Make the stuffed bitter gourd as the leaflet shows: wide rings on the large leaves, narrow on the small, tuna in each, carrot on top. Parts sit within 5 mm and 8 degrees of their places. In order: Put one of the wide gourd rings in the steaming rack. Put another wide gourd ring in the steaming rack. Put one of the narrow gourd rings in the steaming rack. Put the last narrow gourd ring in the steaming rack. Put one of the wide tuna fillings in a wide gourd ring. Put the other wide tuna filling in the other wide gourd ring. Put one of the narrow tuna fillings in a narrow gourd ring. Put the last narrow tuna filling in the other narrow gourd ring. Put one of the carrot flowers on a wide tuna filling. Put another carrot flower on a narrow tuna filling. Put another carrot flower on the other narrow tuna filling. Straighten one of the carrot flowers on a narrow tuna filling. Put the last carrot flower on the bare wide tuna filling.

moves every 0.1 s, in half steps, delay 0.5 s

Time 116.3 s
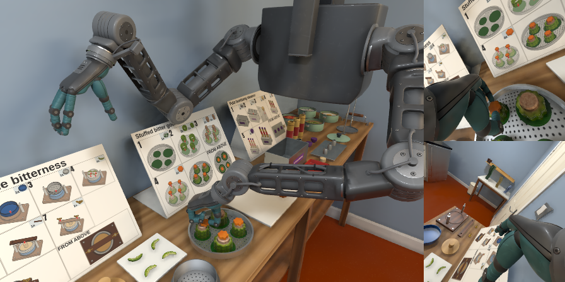C523 R429548399500600500436500423096t515488623i521606624m504606625r487607622e467561479 L493633414500600500593500463013t517474607i518436607m506457572r490460563e597565372

L495486493500496500500m500500497r500499497
L493478491500494500500
L495482493500496500500
L498494498500498500500m500499498r500499499
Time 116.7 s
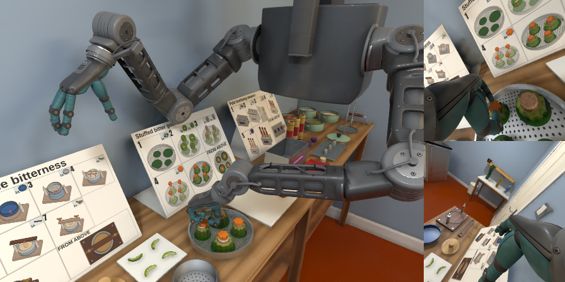C523 R429548399500600500436500423096t515488623i521606624m504606625r487607622e467561479 L493633414500600500593500463012t518473606i518435608m506456568r490460560e597565372

hold
hold
hold
L496504501504504486500
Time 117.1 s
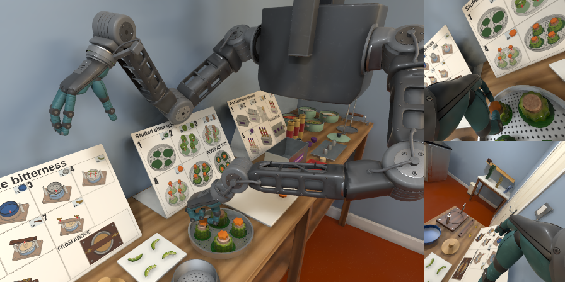C523 R429548399500600500436500423096t515488623i521606624m504606625r487607622e467561479 L492630413500600500594500465012t518473607i518436608m507456565r490459557e597564371

L494510501506506475500
L492512501505506479500
L496514501502504484500
hold
L500502500
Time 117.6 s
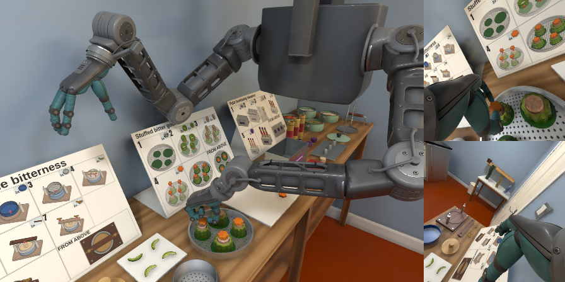C523 R429548399500600500436500423096t515488623i521606624m504606625r487607622e467561479 L492630412500600500594500466012t518473607i518436608m507455563r490458556e597564371

hold
L500502500
hold
Lt499496498i501506498r500499500
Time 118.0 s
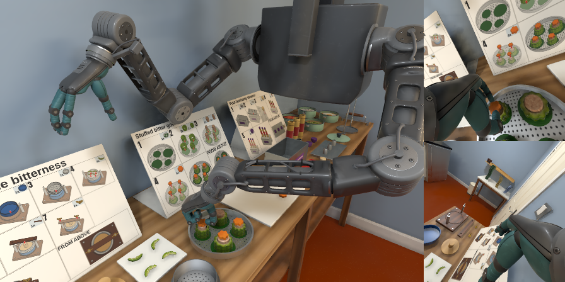C523 R429548399500600500436500423096t515488623i521606624m504606625r487607622e467561479 L492632413515599503592487462012t518473607i518436608m507455563r490458556e589562373

Lt500498499i501502499
L500502500t500501500i500499500r500501500
L500500500t500504500i500497500r500501500
L502496500t500506501i499495500
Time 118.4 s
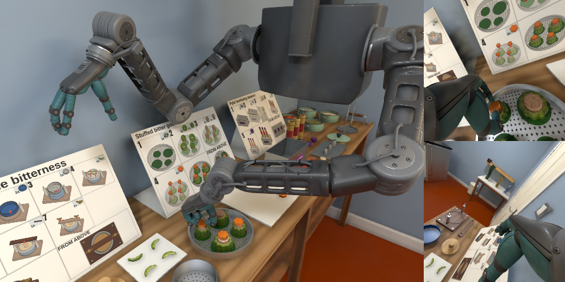C523 R429548399500600500436500423096t515488623i521606624m504606625r487607622e467561479 L492633413516599503591486462012t518473607i518436608m507455563r490458556e589562373

L506482503t499509500i499489500m500501505r500501504
L515470508t499506500i499492500m500500506r500501505e511488483
L539472524500500502500t499503499m500499507r500500507e530492478
L563482540m500500506r500501506
